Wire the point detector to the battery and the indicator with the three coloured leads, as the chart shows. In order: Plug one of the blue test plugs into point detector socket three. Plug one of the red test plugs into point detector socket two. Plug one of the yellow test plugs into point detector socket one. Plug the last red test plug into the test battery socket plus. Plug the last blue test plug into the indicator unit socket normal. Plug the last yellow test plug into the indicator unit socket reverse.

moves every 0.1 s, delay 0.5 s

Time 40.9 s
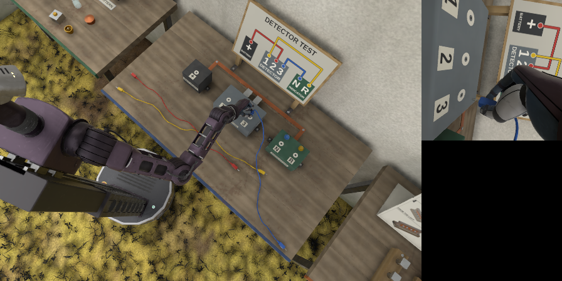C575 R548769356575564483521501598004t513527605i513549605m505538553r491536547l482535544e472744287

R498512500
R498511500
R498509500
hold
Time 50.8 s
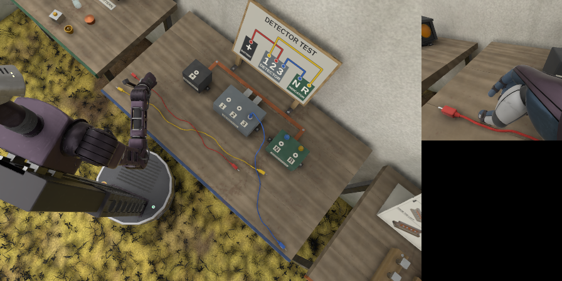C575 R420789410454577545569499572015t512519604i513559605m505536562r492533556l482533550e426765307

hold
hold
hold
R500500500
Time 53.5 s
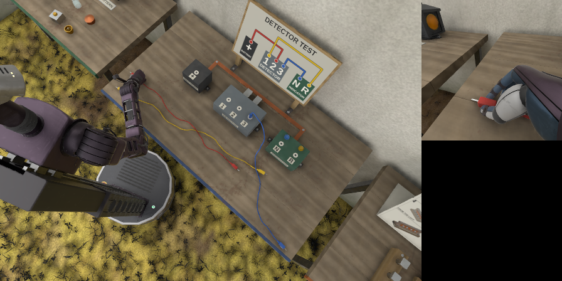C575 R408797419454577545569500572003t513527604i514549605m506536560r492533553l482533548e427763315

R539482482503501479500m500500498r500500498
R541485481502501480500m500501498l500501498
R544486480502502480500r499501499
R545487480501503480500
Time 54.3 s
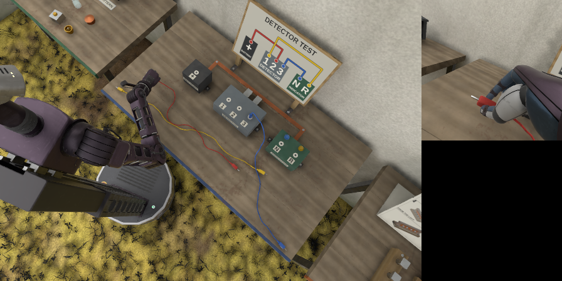C575 R438779406494586550559463572003t513527604i513549605m506537554r492534549l482534544e447760303

R550490478492506483500e529481486
R550490478490506484500e529479489
R550491478487506485500
R550491478485505486500
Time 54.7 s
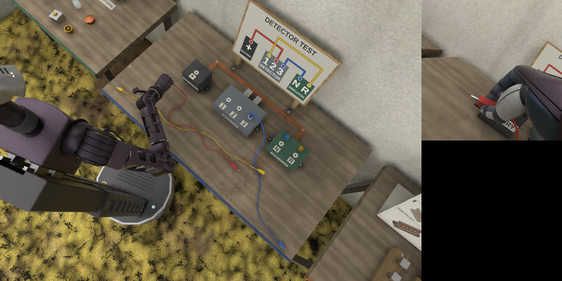C575 R459775397520586547551450570004t513527604i513549605m506538554r492535548l482535544e456756294

R548492479484504488500
R546493480483504489500
R545493480482504490500
R542494482482503491500e522474499
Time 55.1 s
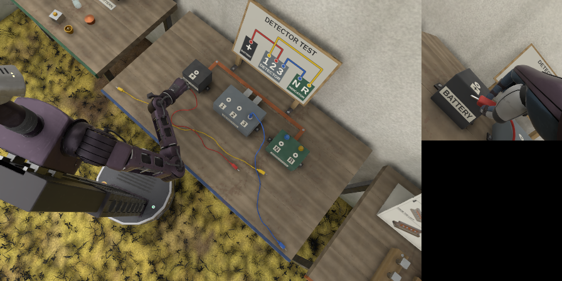C575 R480771387543584532545449574004t513527604i513549605m506538554r492535548l482535544e468748290

R542495483481502492500
R541497484481501492500
R540497485481500493500
R540499487481500493500
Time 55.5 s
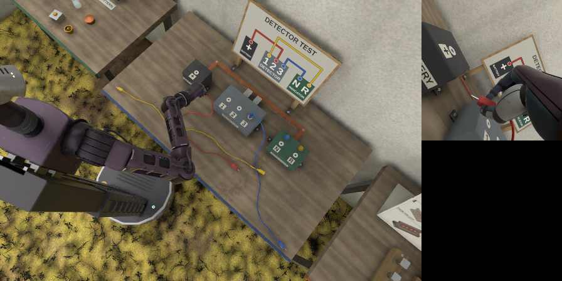C575 R500769378557582510542461582004t513527604i513549605m506538554r492535548l482535544e477739287

R540501489481499494500
R538504492483499495500
R533507496488499496500
R523507499493499497500
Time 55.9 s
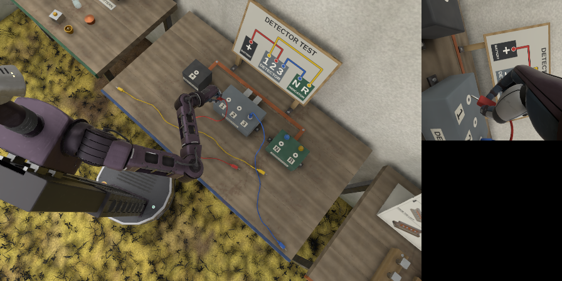C575 R518767371565575488540479589004t513527604i513549605m506538554r492535548l482535544e484730288

hold
hold
R498498499
hold
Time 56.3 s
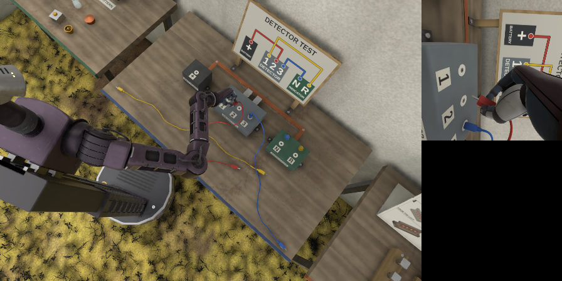C575 R534769367570566472538498592004t513527604i513549605m506538554r492535548l482535544e486727292

R499499500500500499500i501492497r500501499
R498500500497500494500t501510497i501491497l500500499
R497501501495500488500m500500499
R496501501494500484500
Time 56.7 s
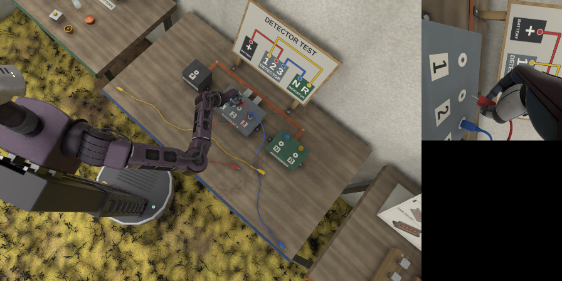C575 R536769367571564471538500593004t513527604i513550605m506538554r492535548l482535544e486727293

R497501501494500483500
R497501500494500483500
R497501500494500484500
R497500500496500489500
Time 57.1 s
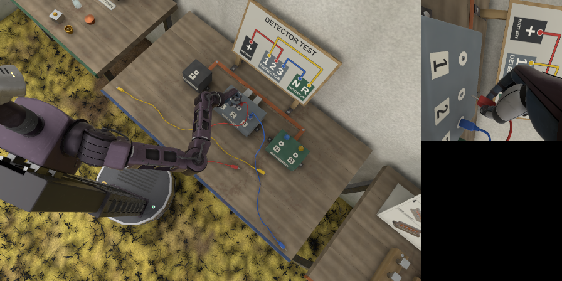C575 R536770367576558469538500593003t513527604i513549605m506538553r492536547l482535543e485728294

hold
hold
hold
hold
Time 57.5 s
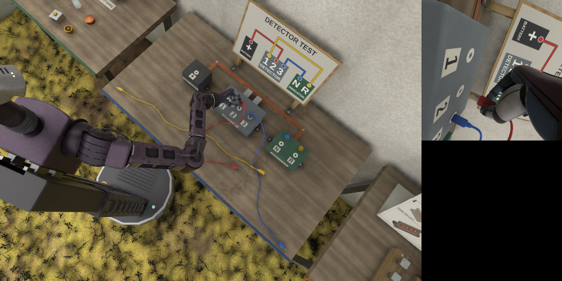C575 R536770367587536465537500593003t513528604i513550605m506538553r492536547l482535543e482733297

hold
hold
R498499499
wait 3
R499503500500500499500
R499508500500500498500t501508497
R499512500t501508498i502492498
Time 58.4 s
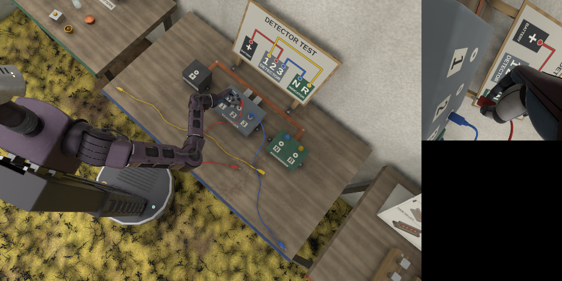C575 R536769367588532465538500593003t513528604i513550605m506538553r492536547l482535543e482734297

R499513499
R499511499i501492497
R498508499
R498505499
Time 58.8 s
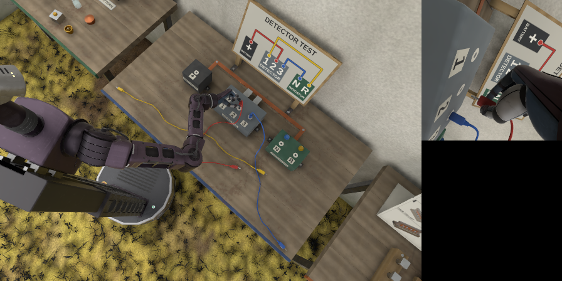C575 R536771367588531465538499593003t513528604i513550605m506538553r492536547l482535543e481735298

hold
R499501499
hold
hold
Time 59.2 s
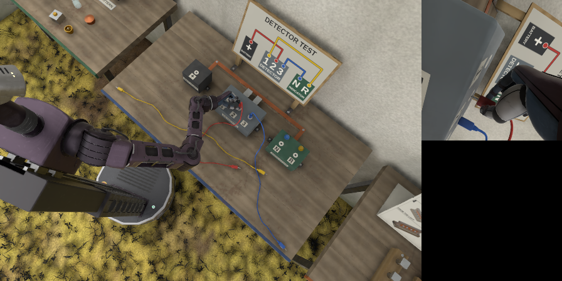C575 R536775367588531464538499593003t513527604i513549605m506538553r492536547l482535543e480737299

R499495499t502507498i501493498
R499491499e506494498
R500491500m500500501
R501495500t500507498
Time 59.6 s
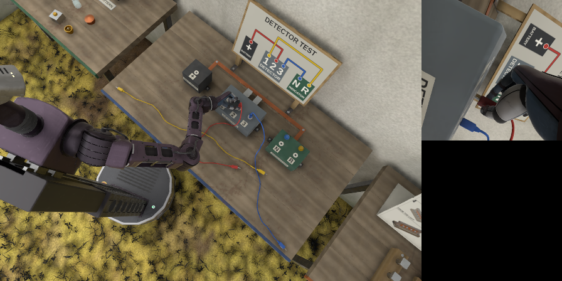C575 R536776367588531465537499593003t512528604i513550605m506538553r492536547l482535543e479737299

R500500500
R500503500
R499506500
R499508499
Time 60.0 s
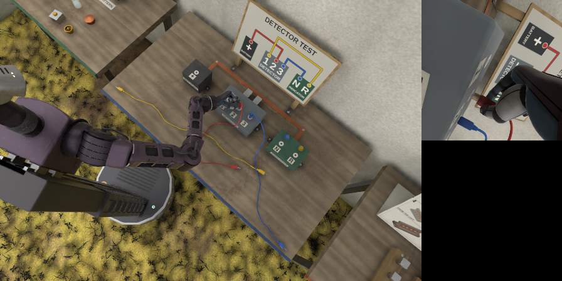C575 R536774367588531465537499593004t513528604i513550605m506538553r492536547l482535543e481735299

R498506499
hold
hold
R499502499
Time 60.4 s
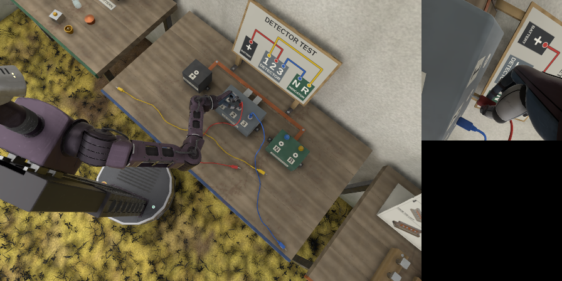C575 R537775368588531464538499593003t513528604i513550605m506537553r492536547l482535543e480736299

hold
R498497499t504507498
R498490499
R498484498
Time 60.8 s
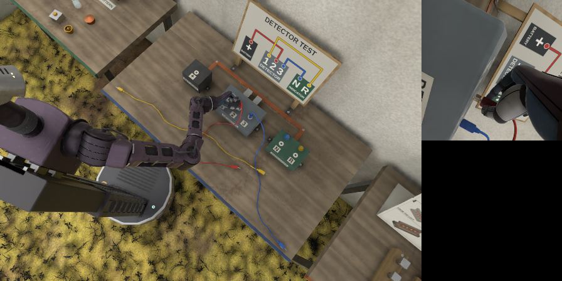C575 R537776368588531465537499593003t511528604i513550605m506537553r492536547l482535543e480737300

R498481498
R497485499
R498492500t499507498
hold
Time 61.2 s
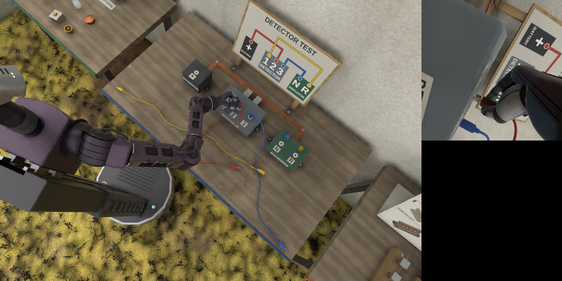C575 R536775368588531465538499593003t513528604i513550605m506537553r492536547l482535543e480736299

hold
hold
R499504499494500501500
R499509499488500503500
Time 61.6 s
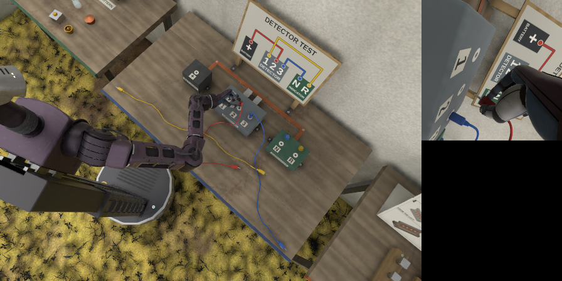C575 R536770367588531465537499593003t514528604i513550605m506537553r492536547l482535543e482734298

R498513500490500503500
R498514500496500501500
R498513500499500500500
R499509499
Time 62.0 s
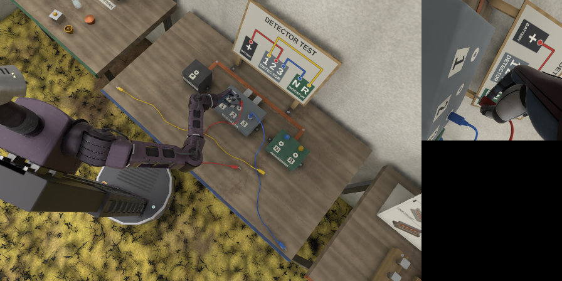C575 R536770367588530464538502593003t513528604i513550605m506537553r492536547l482535543e482734298

R499505499
R498502499
hold
hold
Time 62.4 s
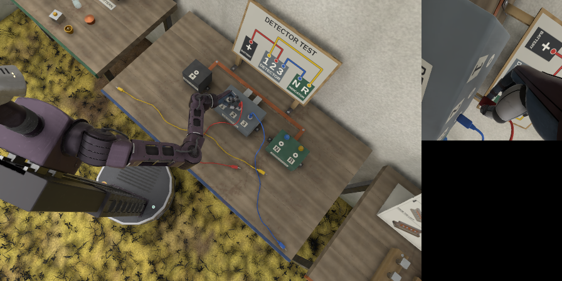C575 R536776367587529461538511592003t513528604i513550605m506537554r492536547l482535543e481736300

hold
R499495499
R500490499
R502491500
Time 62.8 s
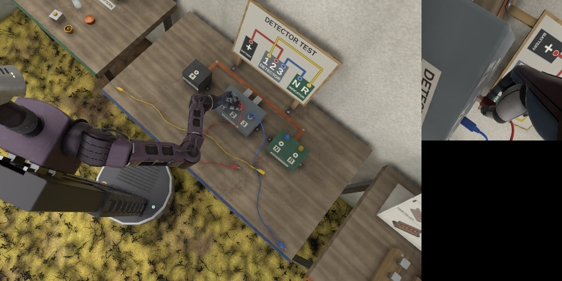C575 R536777367587529461537511592003t512528604i513550605m506537554r492536547l482535543e480736301

R504495501
R503500501
R501503500
R499506499
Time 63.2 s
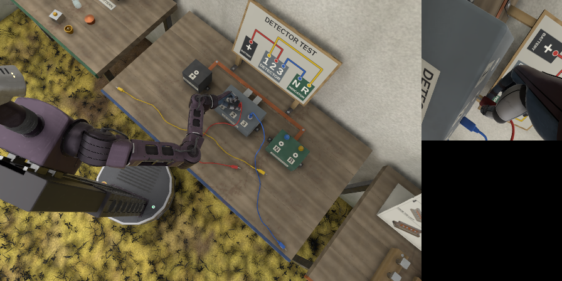C575 R536776367587529461537511592003t513528604i513550605m506537554r492536547l482535543e481736300

R498508499
R498506500
Rt503506498i502491497
hold
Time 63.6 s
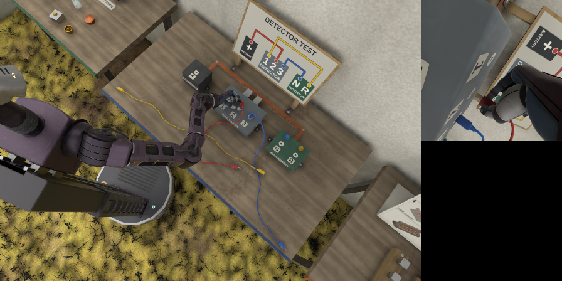C575 R538775368587529461538511592003t513528604i513550605m506537554r492536547l482535543e481735301

hold
R499501498
R499497498
R498490498
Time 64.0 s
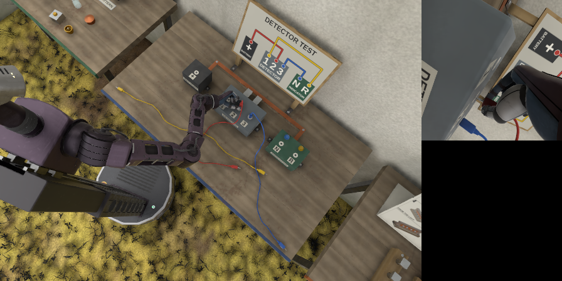C575 R538777368587529461537511592003t511528604i513550605m506537554r492536547l482535543e480736302

R498484498
R497481499i500493498
R497485499
R498492500
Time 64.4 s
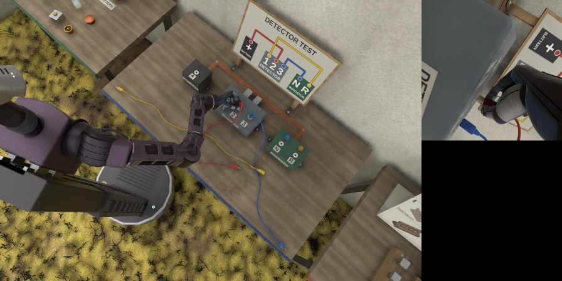C575 R537777368587529461537511592004t512527604i514550605m506537554r492536547l482535543e480736302

R499497500
hold
hold
R497504498502500498500
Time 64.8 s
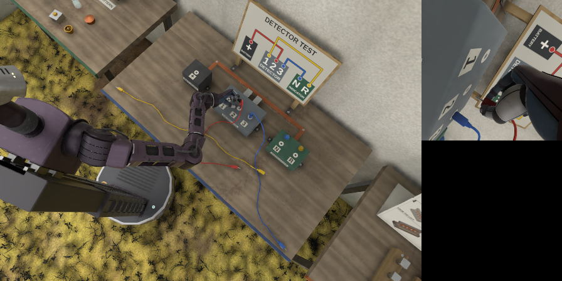C575 R537771367587529461537511592004t514527604i513550605m506537554r492536547l482535543e482734300

R495510498505500496500
R495514498e495506502
R497514499e496504504
R498512500
R498510500
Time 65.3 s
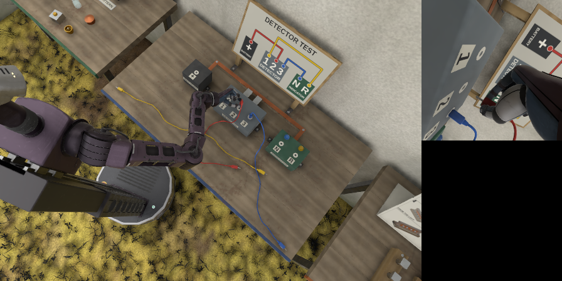C575 R537770368587529461538511592004t514527604i513550605m506537554r492536547l482535543e482734300

hold
hold
R499501499
hold
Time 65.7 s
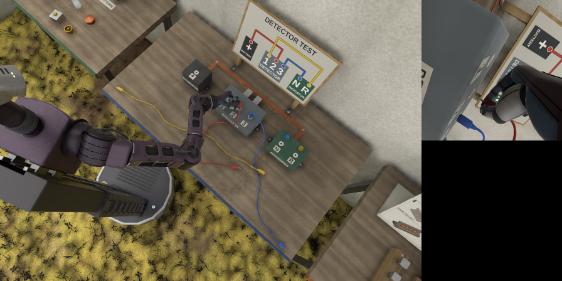C575 R536776367588528462538506592004t514527604i513550605m506537554r492536547l482535543e480736300

hold
R499495499
R499491499
R501491499
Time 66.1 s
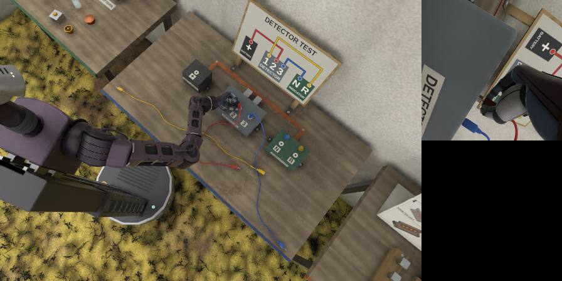C575 R536778367588528462538506592004t513527604i513550605m506537554r492536547l482535543e479737301

R501495500
R500499500
R499503500
R499506499
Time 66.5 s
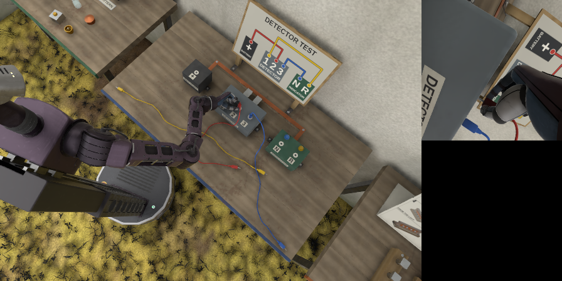C575 R536777367588528462538506592004t513527604i513550605m506537554r492536547l482535543e480736300

R499508499t499507498i501492497
R498506499
hold
R499502499t503506499
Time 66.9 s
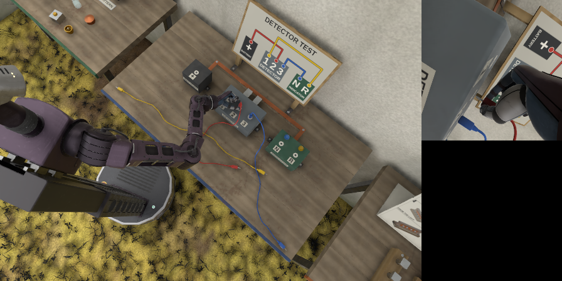C575 R537776367588528462538506592004t514527604i513550605m506538554r492536547l482535543e480736300

hold
hold
R499494499
R500486499
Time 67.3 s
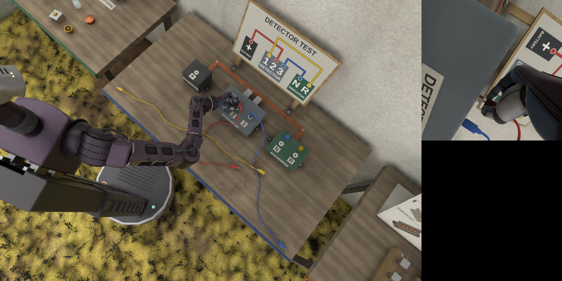C575 R536778368588528462538506592003t511528604i513550605m506538554r492536547l482535543e479737301

R501481499
R500482500
R499488500
hold
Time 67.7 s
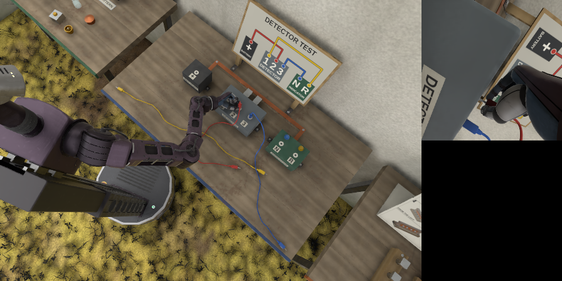C575 R536778368588528462538506592004t512527604i513550605m506538554r492536547l482535543e479737301

hold
hold
R489497495502501502500
R478494492505501505500
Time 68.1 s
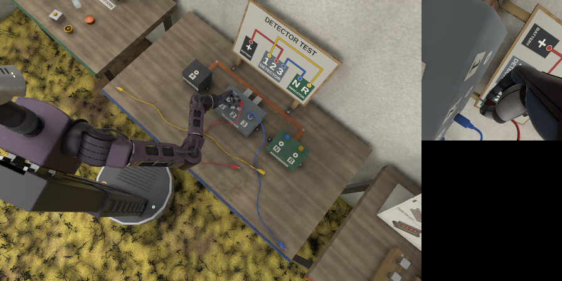C575 R537772367588528462538506592004t513527604i513549605m506538554r492536547l482535543e481734299

R468493495508502509500
R465495501511504513500
R464498507512504515500t500508498i501493498
R464499511512504515500e488515501
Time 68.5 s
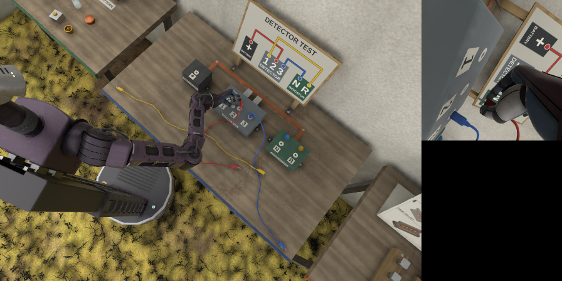C575 R537771367588528462538506592004t513527604i513549605m506538554r492536547l482535543e482734299

R464500512512503516500e474530502
R465501512512503516500e463539505
R467502512513504516500e457539508
R467502512512504515500e457533512
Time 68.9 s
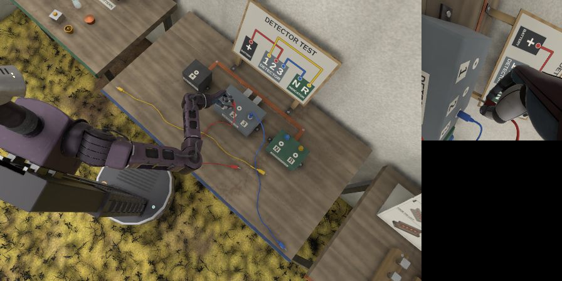C575 R525770367582545464541500591004t513527604i513549605m506538554r492536547l482535543e481735296

R467503513511503515500e457527514
R467504513511503516500e457523516
R467505513511503517500e458519516
R467505513511503516500e461515516
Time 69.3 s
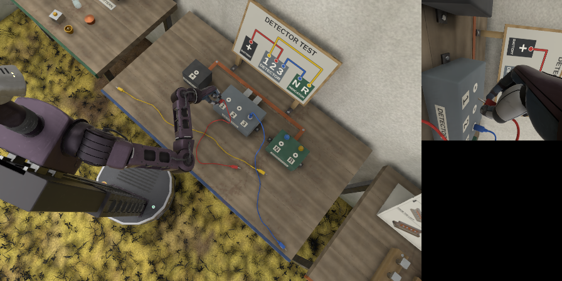C575 R510771372567568470545494589004t513527604i513550605m506538554r492536547l482535543e468749298

R467505512511503516500e464512514
R467506511511503517500e468509512
R467507511510503517500e472506509
R468508510510503517500e478504505
